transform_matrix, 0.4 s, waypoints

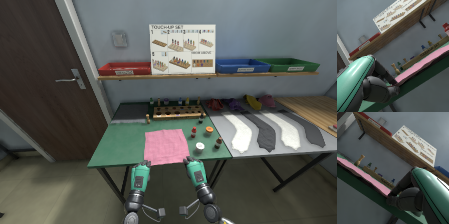R 471 -86 749, 79 22 -57, 55 15 82, 0, tips 14 42 126, 17 51 126, 6 44 68, -10 40 61, -21 40 55. L 454 97 751, 81 -7 -58, -58 4 -82, 0, tips 15 -39 125, 16 -53 126, 6 -44 65, -10 -40 58, -21 -40 52. Base. Head 0 28. Camera 154 0 1297, 81 0 -59, 0 -100 0
right matrix: -0.266 0.550 0.791 0.471 0.964 0.152 0.218 -0.086 -0.001 0.821 -0.571 0.749; gripper: 0.000; thumb: 0.014 0.042 0.126; index: 0.017 0.051 0.126; middle: 0.006 0.044 0.068; ring: -0.010 0.040 0.061; little: -0.021 0.040 0.055
left matrix: -0.078 -0.576 0.814 0.454 -0.997 0.037 -0.069 0.097 0.010 -0.816 -0.577 0.751; gripper: 0.000; thumb: 0.015 -0.039 0.125; index: 0.016 -0.053 0.126; middle: 0.006 -0.044 0.065; ring: -0.010 -0.040 0.058; little: -0.021 -0.040 0.052
base: 0.000 0.000 0.000
head: 0.002 0.490

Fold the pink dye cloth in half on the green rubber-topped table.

right matrix: -0.266 0.561 0.784 0.469 0.964 0.142 0.226 -0.086 0.016 0.816 -0.578 0.755; thumb: 0.017 0.063 0.118; index: 0.020 0.033 0.118; middle: 0.006 0.044 0.063; ring: -0.010 0.041 0.058; little: -0.021 0.040 0.052
left matrix: -0.078 -0.580 0.811 0.452 -0.997 0.026 -0.077 0.098 0.023 -0.814 -0.580 0.756; thumb: 0.017 -0.059 0.117; index: 0.020 -0.032 0.117; middle: 0.007 -0.045 0.063; ring: -0.010 -0.041 0.057; little: -0.021 -0.042 0.051
